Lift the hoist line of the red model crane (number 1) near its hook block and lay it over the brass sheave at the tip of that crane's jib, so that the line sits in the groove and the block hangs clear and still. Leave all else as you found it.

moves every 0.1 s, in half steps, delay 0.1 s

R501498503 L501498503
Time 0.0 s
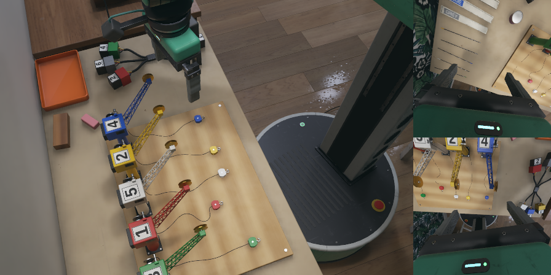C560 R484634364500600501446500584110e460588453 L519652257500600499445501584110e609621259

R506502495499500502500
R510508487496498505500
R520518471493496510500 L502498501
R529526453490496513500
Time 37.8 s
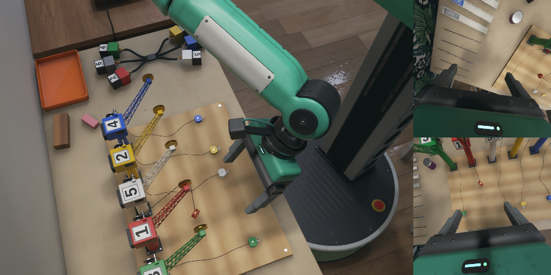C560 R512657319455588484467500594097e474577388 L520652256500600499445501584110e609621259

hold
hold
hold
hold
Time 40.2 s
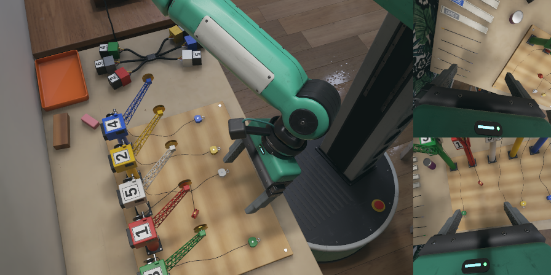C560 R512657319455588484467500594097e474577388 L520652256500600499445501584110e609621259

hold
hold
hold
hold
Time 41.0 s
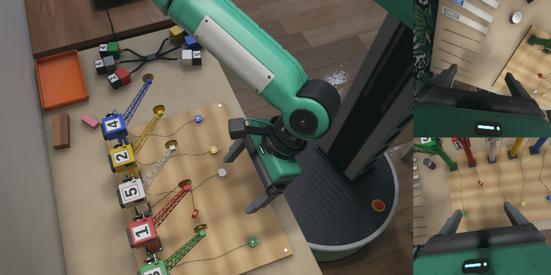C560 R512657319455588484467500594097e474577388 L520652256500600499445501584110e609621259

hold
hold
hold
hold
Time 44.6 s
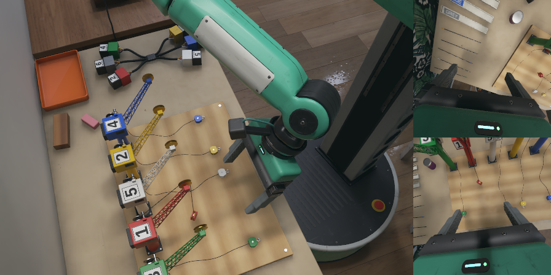C560 R512657319455588484467500594097e474577388 L520652256500600499445501584110e609621259

hold
hold
hold
hold
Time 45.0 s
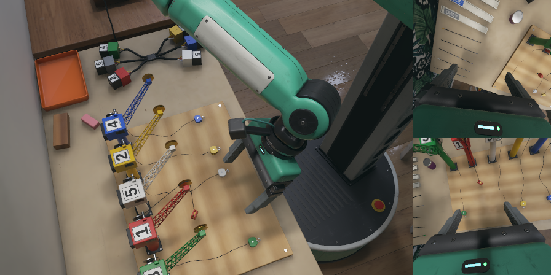C560 R512657319455588484467500594097e474577388 L520652256500600499445501584110e609621259

hold
hold
hold
hold
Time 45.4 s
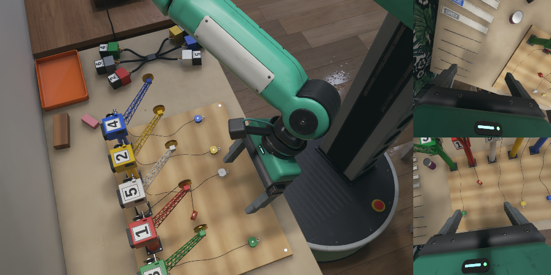C560 R512657319455588484467500594097e474577388 L520652256500600499445501584110e609621259

hold
hold
hold
hold
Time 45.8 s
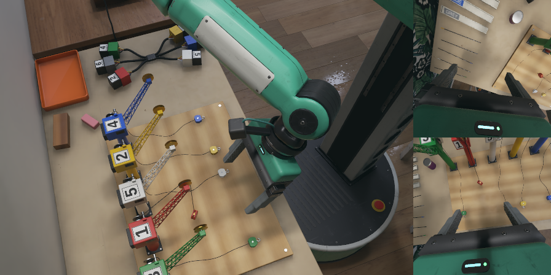C560 R512657319455588484467500594097e474577388 L520652256500600499445501584110e609621259

hold
hold
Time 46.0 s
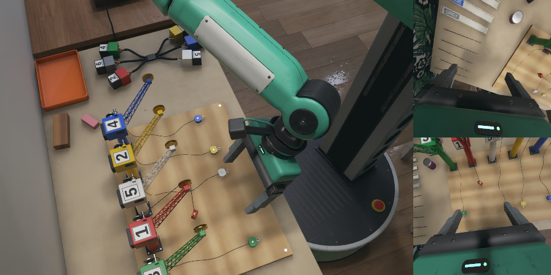C560 R512657319455588484467500594097e474577388 L520652256500600499445501584110e609621259

hold
hold
hold
hold
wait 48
done
